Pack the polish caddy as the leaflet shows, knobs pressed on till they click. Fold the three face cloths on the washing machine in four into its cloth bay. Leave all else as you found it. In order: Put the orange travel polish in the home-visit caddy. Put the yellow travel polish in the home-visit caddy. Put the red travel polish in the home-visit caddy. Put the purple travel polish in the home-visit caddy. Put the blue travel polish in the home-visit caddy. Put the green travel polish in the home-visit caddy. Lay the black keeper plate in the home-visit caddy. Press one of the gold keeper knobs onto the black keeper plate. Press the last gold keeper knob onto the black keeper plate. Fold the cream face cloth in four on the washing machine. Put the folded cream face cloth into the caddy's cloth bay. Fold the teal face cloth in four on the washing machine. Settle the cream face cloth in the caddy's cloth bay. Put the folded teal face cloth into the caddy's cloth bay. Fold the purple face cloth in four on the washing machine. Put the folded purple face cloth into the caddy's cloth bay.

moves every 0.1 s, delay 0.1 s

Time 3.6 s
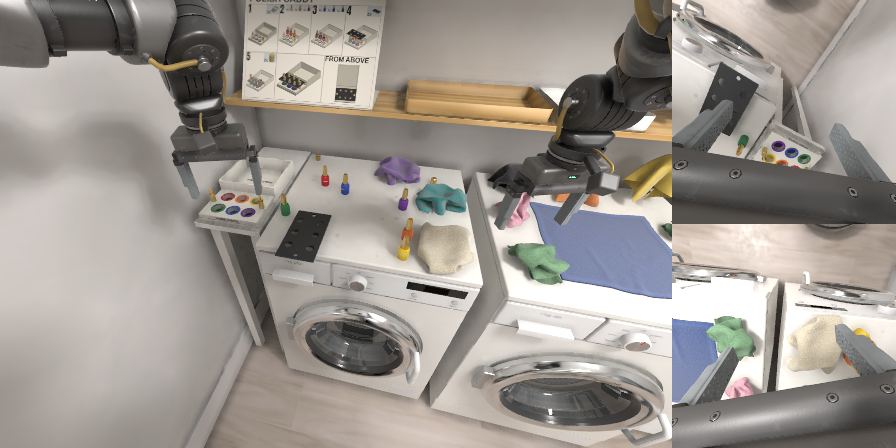C541 R587589350500600500401500489110e549488306 L443582364500600500401500489110e418505305 E494541

hold
E500510
E500535
E501567
E501590
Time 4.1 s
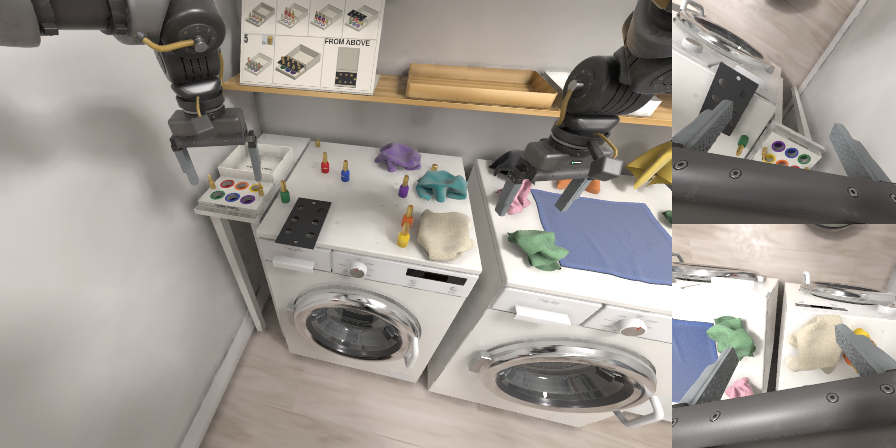C545 R587588351500600500401500489110e549486307 L443580364500600500401500489110e418503306 E494545

E501594
E501575
hold
hold
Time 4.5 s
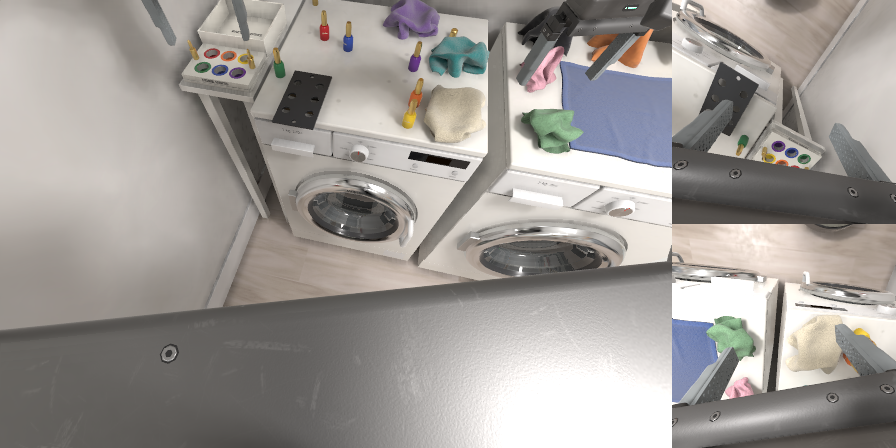C566 R588581355500600500401500489110e550480311 L444574370500600500401500489110e418497311 E494566

hold
hold
hold
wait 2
B503500500
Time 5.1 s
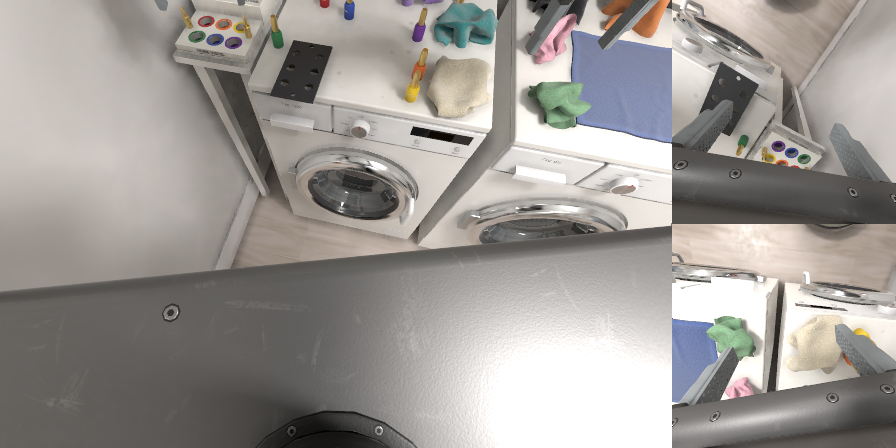C568 R588581356500600500401500490110e550479312 L444573370500600500401500490110e418496312 E494569

B513500500
B528500500
B542500500
B551500500
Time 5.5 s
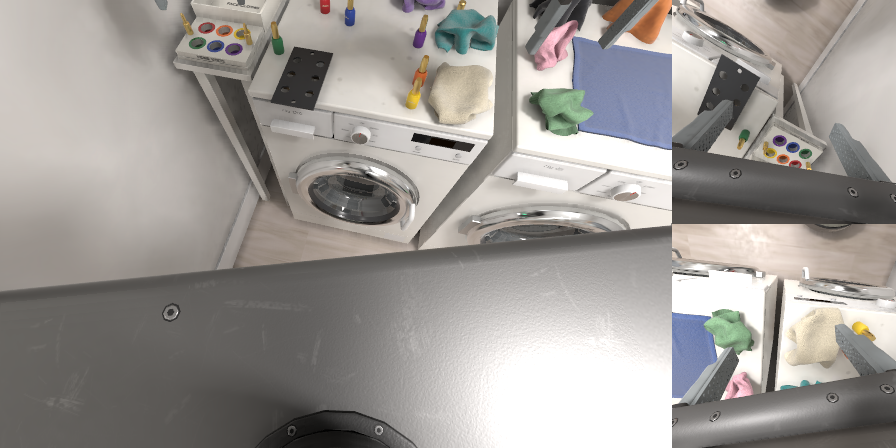C568 R588580356500600501401500490110e550479312 L444572371500600501401500490110e418496312 E494569

B557500500
B556500500
B552500500
B542500500
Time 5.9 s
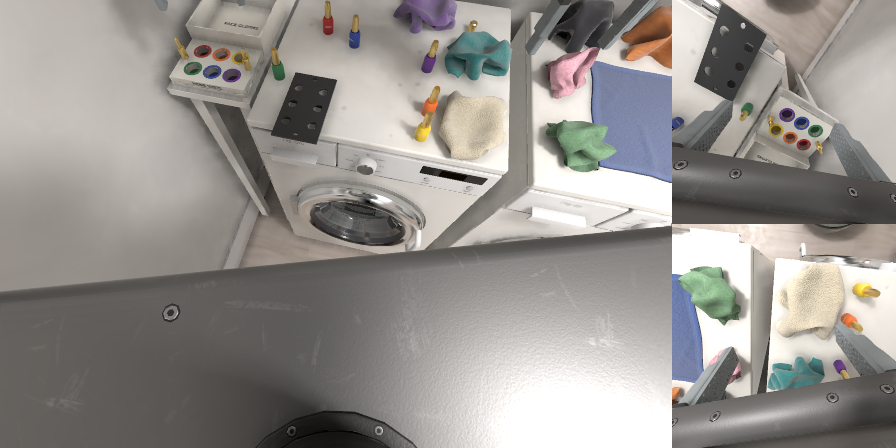C569 R588581356500600500401500490110e550479308 L444574370500600500401500490110e419496309 E494569

B528500500
B513500499
B506500491
B511500476
